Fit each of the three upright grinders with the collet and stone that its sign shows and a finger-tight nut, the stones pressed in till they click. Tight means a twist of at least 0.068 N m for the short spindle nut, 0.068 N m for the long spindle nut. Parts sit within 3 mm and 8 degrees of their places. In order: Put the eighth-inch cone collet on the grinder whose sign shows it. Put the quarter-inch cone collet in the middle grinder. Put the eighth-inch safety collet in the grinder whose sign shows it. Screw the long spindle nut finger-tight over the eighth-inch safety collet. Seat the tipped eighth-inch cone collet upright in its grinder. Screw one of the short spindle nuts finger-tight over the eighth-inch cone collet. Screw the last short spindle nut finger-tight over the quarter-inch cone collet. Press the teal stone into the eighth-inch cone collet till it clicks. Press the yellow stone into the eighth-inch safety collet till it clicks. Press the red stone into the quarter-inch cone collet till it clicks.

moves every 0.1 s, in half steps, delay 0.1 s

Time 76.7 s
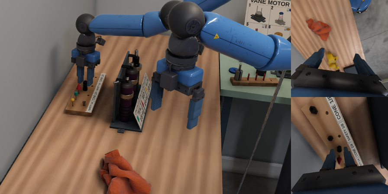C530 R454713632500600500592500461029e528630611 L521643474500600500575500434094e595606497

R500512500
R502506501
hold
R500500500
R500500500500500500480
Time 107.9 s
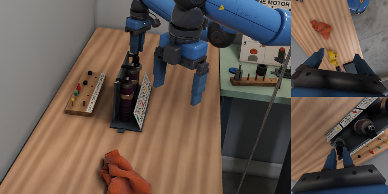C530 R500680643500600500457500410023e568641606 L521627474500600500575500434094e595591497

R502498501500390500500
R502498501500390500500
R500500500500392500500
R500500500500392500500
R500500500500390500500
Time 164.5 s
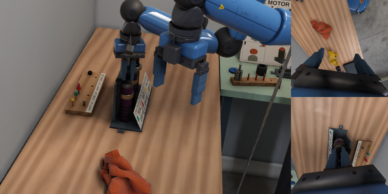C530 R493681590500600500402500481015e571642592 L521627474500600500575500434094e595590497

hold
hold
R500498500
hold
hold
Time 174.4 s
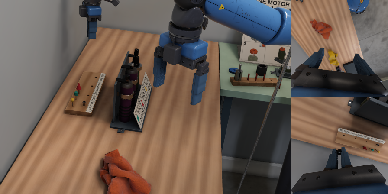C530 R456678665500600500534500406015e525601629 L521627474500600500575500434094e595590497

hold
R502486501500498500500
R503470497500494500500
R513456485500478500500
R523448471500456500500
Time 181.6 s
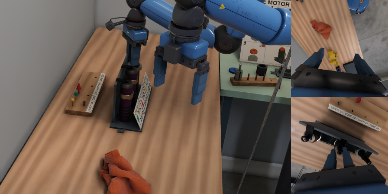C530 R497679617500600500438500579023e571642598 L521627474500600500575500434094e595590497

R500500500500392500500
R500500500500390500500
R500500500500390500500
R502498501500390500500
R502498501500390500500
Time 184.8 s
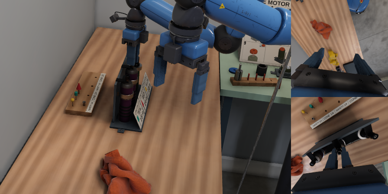C530 R497679617500600500544500590017e571642598 L521627474500600500575500434094e595590497

R500500500500604500500
R500500500502608501500
R500500500502610501500
R500500500500610500500
R500500500500608500500
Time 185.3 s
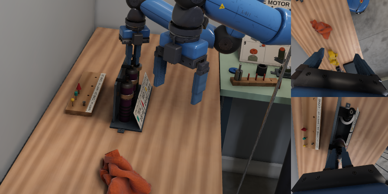C530 R497679617500600500599500510017e571642598 L521627474500600500575500434094e595590497

R500500500500608500500
R500500500500610500500
R502500501500610500500
R502500499500608500500
R502500499500608500500
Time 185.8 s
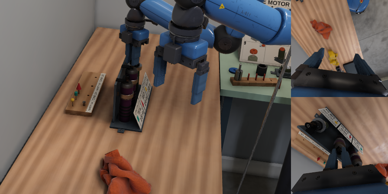C530 R497679617500600500559500419017e571642598 L521627474500600500575500434094e595590497

R502500499500610500500
R502500499500610500500
R502500499500608500500
R502500499500608500500
R502500499500610500500
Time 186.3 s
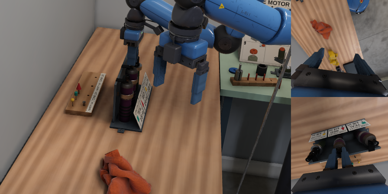C530 R497679617500600500460500408017e571642598 L521627474500600500575500434094e595590497

R502500499500610500500
R502500499500608500500
R501500498500610500500
R501500498500610500500
R501500498500608500500
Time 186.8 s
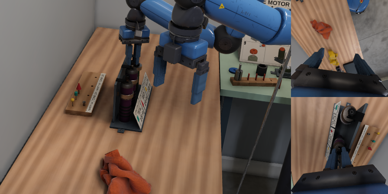C530 R497679617500600500401500490017e571642598 L521627474500600500575500434094e595590497

R501500498500608500500
R501500498500610500500
R501500498500610500500
R501500498500608500500
R501500498500608500500
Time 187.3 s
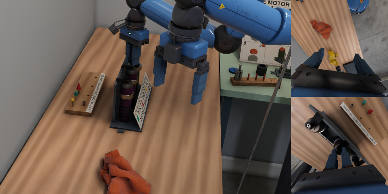C530 R497679617500600500441500581017e571642598 L521627474500600500575500434094e595590497

R501500498500604500510
R501500498500576500506
R501500498500538500500
R500500500500476500500
R500500500500422500500
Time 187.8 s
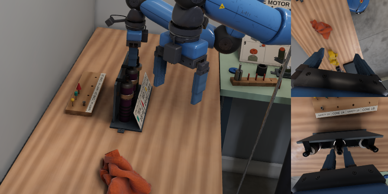C530 R497680617500600500500500600023e571642598 L521627474500600500575500434094e595590497

R500498500500398500500
R500498500500392500500
R499500502500392500500
R501500502500392500500
R502500501498390499500
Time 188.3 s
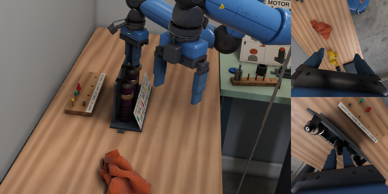C530 R497680617500600500417500556023e572642598 L521627474500600500575500434094e595590497

R500498500498390499500
R500498500500390500500
R500500500500392500500
R500500500500392500500
R500498500500390500500
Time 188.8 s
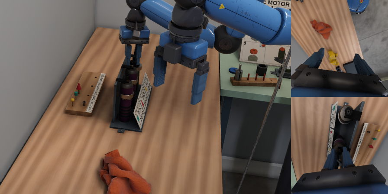C530 R497680617500600500410500457023e571642598 L521627474500600500575500434094e595590497

R500500500500390500500
R500500500500392500500
R502500501500392500500
R502498501500390500500
R500498500500390500500
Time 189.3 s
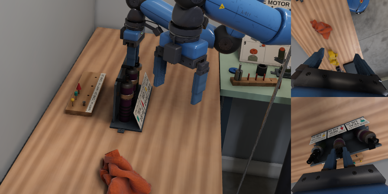C530 R497680617500600500493500400023e572642598 L521627474500600500575500434094e595590497

R500500500500392500500
R500500500500392500500
R500500500500390500500
R500500500500390500500
R500500500500392500500
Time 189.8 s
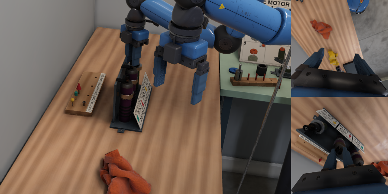C530 R497680617500600500583500444023e571642598 L521627474500600500575500434094e595590497

R500498500502392501500
R502498501502390501500
R502500499500390500500
R500500500500392500500
R500500500500392500500
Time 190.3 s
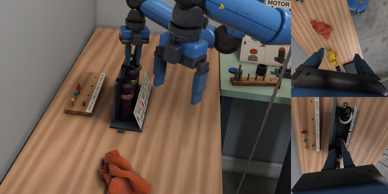C530 R497680617500600500594500533023e572642598 L521627474500600500575500434094e595590497

R500498500500396500486
R500498500500424500500
R500500500500456500500
R500500500500478500500
hold
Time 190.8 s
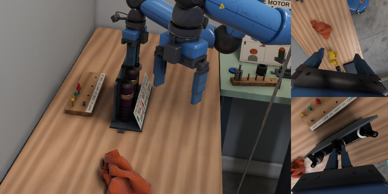C530 R497679617500600500541500591015e572642598 L521627474500600500575500434094e595590497

hold
hold
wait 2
R501500498500544500500
R501500498500588500500
R500500500500604500500
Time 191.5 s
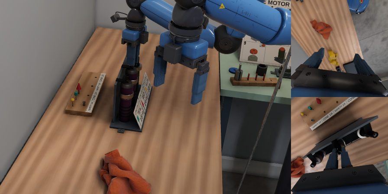C530 R497679617500600500560500580015e572642598 L521627474500600500575500434094e595590497

R500500500500608500500
R500500500500610500500
R500500500500610500500
R500500500500610500500
R500500500500608500500
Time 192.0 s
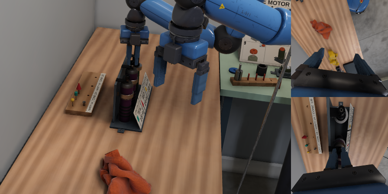C530 R497680617500600500599500489015e571642598 L521627474500600500575500434094e595590497

R500500500500608500500
R501500498500610500500
R502500499500610500500
R502500499499608502500
R502500499500608500500
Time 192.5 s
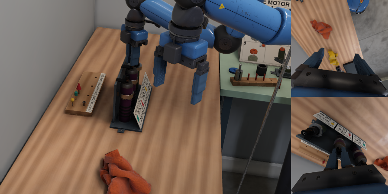C530 R497680617500600500541500409015e572642598 L521627474500600500575500434094e595590497

R502500499500610500500
R502500499500610500500
R502500499500608500500
R502500499500608500500
R502500499500610500500
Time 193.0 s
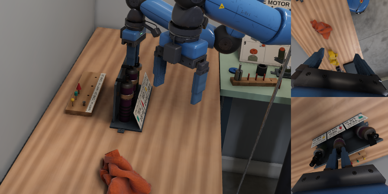C530 R497680617500600500442500419015e571642598 L521627474500600500575500434094e595590497

R501500498500610500500
R501500498500608500500
R501500498499608502500
R501500498499610502500
R501500498500610500500
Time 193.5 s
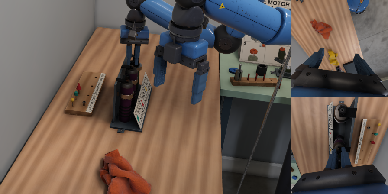C530 R497680617500600500400500510015e571642598 L521627474500600500575500434094e595590497

R501500498500608500500
R501500498499610502500
R501500498499610502500
R501500498500608500500
R501500498500604500510
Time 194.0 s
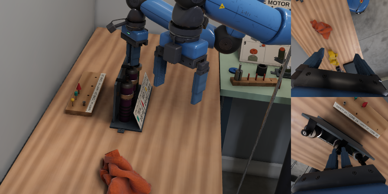C530 R497680617500600500459500591015e571642598 L521627474500600500575500434094e595590497

R501500498500576500508
R501500498500538500500
R501500498500476500500
R500500500500422500500
R500500500500398500500
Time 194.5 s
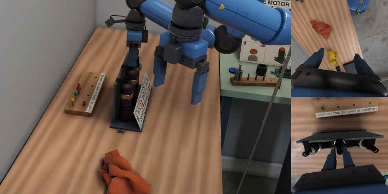C530 R497680617500600500485500599023e572642598 L521627474500600500575500434094e595590497

R499500502500392500500
R499498502500390500500
R500498500500390500500
R500500500500390500500
R502500501500392500500
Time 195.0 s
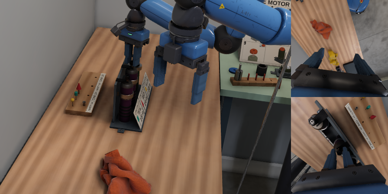C530 R497680617500600500407500537023e572642598 L521627474500600500575500434094e595590497

R502498501500392500500
R500498500500390500500
R500500500501390498500
R500500500501392498500
R500500500500392500500
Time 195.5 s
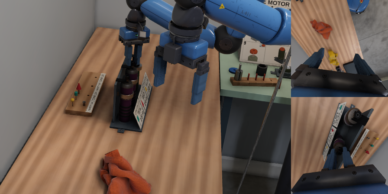C530 R497680617500600500421500439023e572642598 L521627474500600500575500434094e595590497

R500500500500390500500
R502500501500390500500
R502498501500392500500
R500498500500392500500
R500500500501390498500
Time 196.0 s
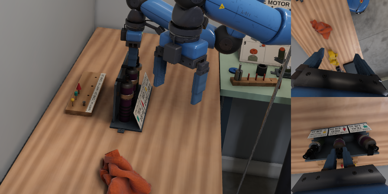C530 R497680617500600500513500401023e572642598 L521627474500600500575500434094e595590497

R500500500501390498500
R500500500500392500500
R500500500500392500500
R502498501500392500500
R500498500500390500500
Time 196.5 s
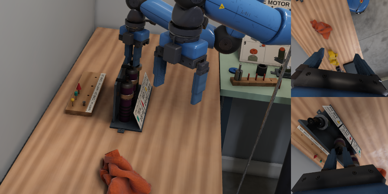C530 R497680617500600500592500462023e572642598 L521627474500600500575500434094e595590497

R500500500500390500500
R500500500500392500500
R502500501500392500500
R502500501500390500500
R500498500500396500486
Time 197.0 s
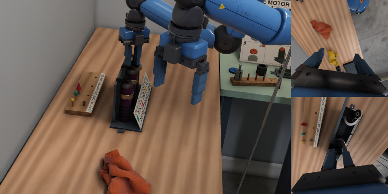C530 R497680617500600500580500561023e572642598 L521627474500600500575500434094e595590497

R500498500500424500500
R500500500500454500500
R500500500500480500500
hold
hold
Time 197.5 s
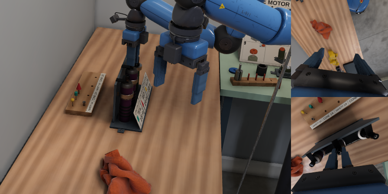C530 R497680617500600500540500592017e571642598 L521627474500600500575500434094e595590497

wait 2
R500500500500544500500
R501500498500588500500
R501500498500604500500
R500500500500606500500
R500500500500608500500
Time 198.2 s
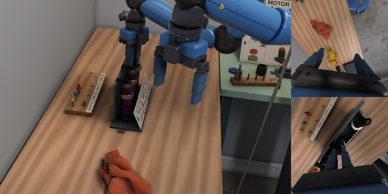C530 R497680617500600500587500550017e571642598 L521627474500600500575500434094e595590497

R500500500500610500500
R500500500500610500500
R500500500500610500500
R501500498500608500500
R501500498500608500500
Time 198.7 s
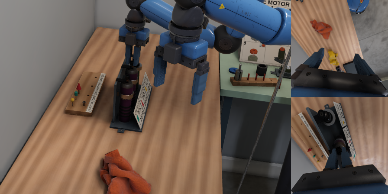C530 R497680617500600500586500450017e571642598 L521627474500600500575500434094e595590497

R502500499500610500500
R502500499500610500500
R502500499500608500500
R502500499500608500500
R502500499500610500500
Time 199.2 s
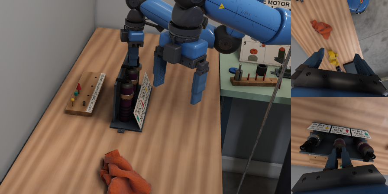C530 R497680617500600500500500400017e571642598 L521627474500600500575500434094e595590497

R502500499500610500500
R502500499500608500500
R501500498500608500500
R501500498500610500500
R501500498500610500500
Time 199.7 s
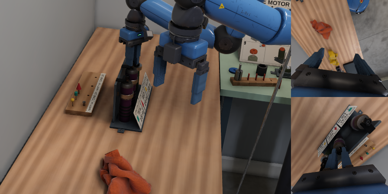C530 R497680617500600500413500450017e571642598 L521627474500600500575500434094e595590497

R501500498500608500500
R501500498500608500500
R501500498500608500500
R501500498500610500500
R501500498500610500500
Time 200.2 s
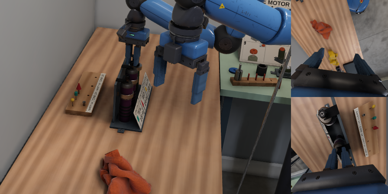C530 R497680617500600500413500549017e571642598 L521627474500600500575500434094e595590497

R501500498500610500500
R501500498500608500500
R501500498500604500510
R501500498500576500506
R501500498500538500500
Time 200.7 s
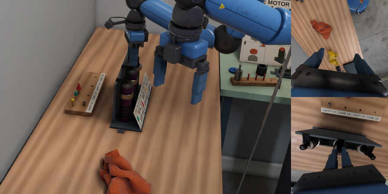C530 R497680617500600500494500600017e571642598 L521627474500600500575500434094e595590497

R501500498500478500500
R501500498500424500500
R500500500500400500500
R499500502500392500500
R499500502500390500500
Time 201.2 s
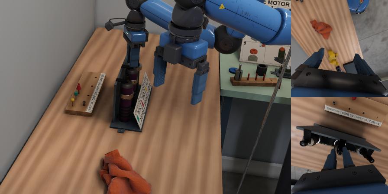C530 R497680616500600500448500585023e572642598 L521627474500600500575500434094e595590497

R502498501500392500500
R502498501498392499500
R500500500498392499500
R500500500500390500500
R500498500500390500500
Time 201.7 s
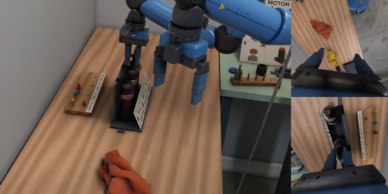C530 R497680617500600500400500498023e572642598 L521627474500600500575500434094e595590497

R500498500500392500500
R500500500500392500500
R500500500500390500500
R500500500500390500500
R500500500500392500500
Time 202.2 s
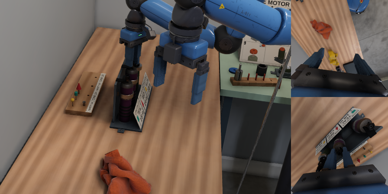C530 R497680617500600500452500412023e572642598 L521627474500600500575500434094e595590497

R502500501500392500500
R502498501500390500500
R500498500500390500500
R500500500500390500500
R500500500500390500500
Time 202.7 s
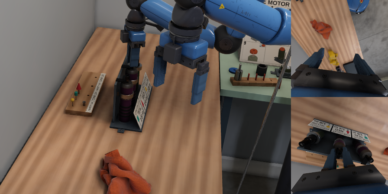C530 R497680617500600500551500414023e572642598 L521627474500600500575500434094e595590497

R500500500500392500500
R500498500502392501500
R502498501502392501500
R502500501500390500500
R500500500500390500500
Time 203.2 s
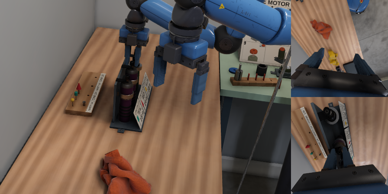C530 R497680617500600500600500501023e572642598 L521627474500600500575500434094e595590497

R500500500500396500486
R500498500500424500500
R500498500500456500500
R500500500500480500500
hold
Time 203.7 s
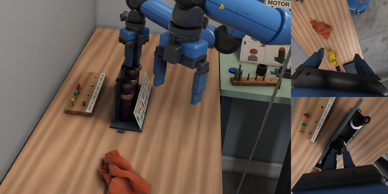C530 R497680617500600500575500566019e572642598 L521627474500600500575500434094e595590497

hold
hold
hold
hold
R500500500500536500500
R500500500500574500500
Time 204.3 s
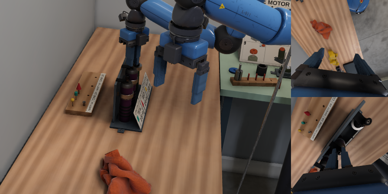C530 R497680617500600500582500558015e572642598 L521627474500600500575500434094e595590497

R500500500500594500500
R500500500500604500500
R500500500500608500500
R500500500500610500500
R500500500500610500500
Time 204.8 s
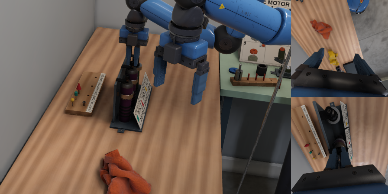C530 R497680617500600500593500464015e571642598 L521627474500600500575500434094e595590497

R502500501500608500500
R502500501500610500500
R502500499500610500500
R502500499500610500500
R502500499500610500492
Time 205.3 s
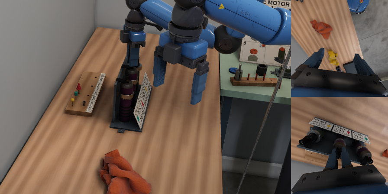C530 R497680617500600500517500401017e572642598 L521627474500600500575500434094e595590497

R501500498500610500500
R501500498500610500500
R500500500500610500500
R500500500499608502500
R500500500499600502500
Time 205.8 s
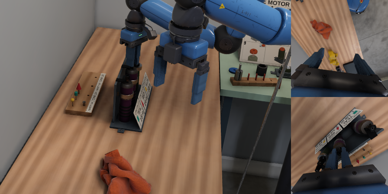C530 R497680617500600500424500436017e572642598 L521627474500600500575500434094e595590497

R500500500500590500500
R500500500500580500500
R500500500500568500500
R500500500500550500500
R500500500500534500500
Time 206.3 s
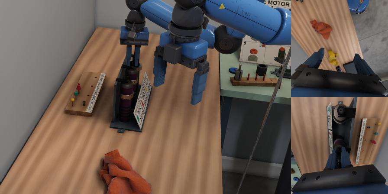C530 R497680617500600500400500499015e572642598 L521627474500600500575500434094e595590497

R500500500500520500500
hold
hold
R502500501500502500511
hold
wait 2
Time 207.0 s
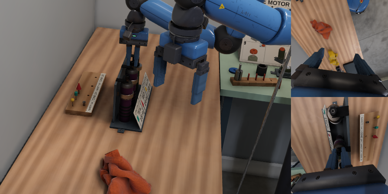C530 R497681617500600500400500507019e572642598 L521627474500600500575500434094e595590497

R500498500
hold
hold
hold
R500488500
R500474500499500502500
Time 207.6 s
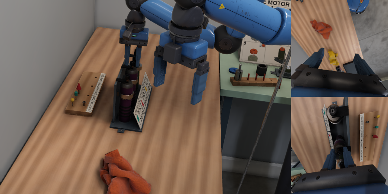C530 R497680617500600500400500508026e571642598 L521627474500600500575500434094e595590497

R494456500502496509500
R485446500504492516500
R471460498503488511500
R459484496502482501500
R443506495500474492500
